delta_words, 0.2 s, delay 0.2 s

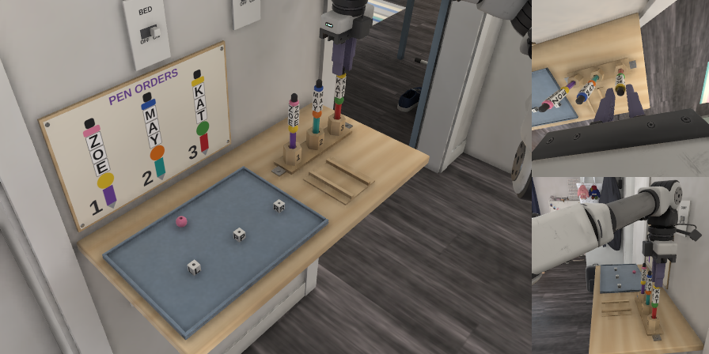R 157 497 942, 0 100 0, 71 0 71, 21. Camera 670, 0 65 76, 100 1 0

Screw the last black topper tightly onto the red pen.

R away 1 ccw 6 close 12
